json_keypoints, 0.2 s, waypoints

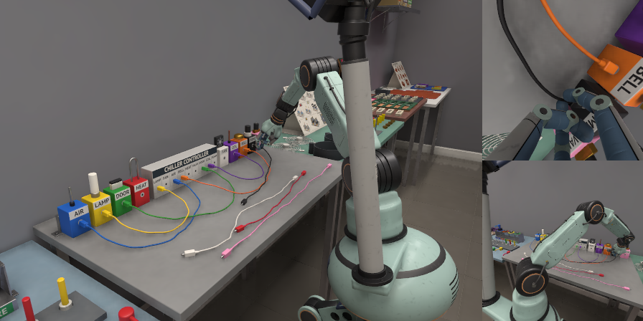R 545 -392 857, 47 0 -88, 88 1 47, 16, tips 0 28 103, 8 4 146, -9 5 146. Base. Camera -253 933 1354, 53 -77 -34, -82 -57 1
{"arm": {"points": [487.8, -392.1, 963.0, 528.7, -392.1, 848.7, 560.6, -391.9, 865.8], "thumb": [0.0, 28.3, 102.7], "index": [8.3, 4.5, 146.2], "middle": [-9.4, 4.6, 146.3]}, "base": [0.0, 0.0, 0.000]}

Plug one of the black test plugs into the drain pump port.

{"arm": {"points": [492.9, -392.2, 964.0, 540.6, -392.1, 853.4, 558.9, -392.0, 863.2], "thumb": [0.0, 28.4, 102.7], "index": [1.8, 2.5, 142.6], "middle": [-2.5, 3.5, 142.6]}, "base": [-0.1, 0.0, 0.000]}
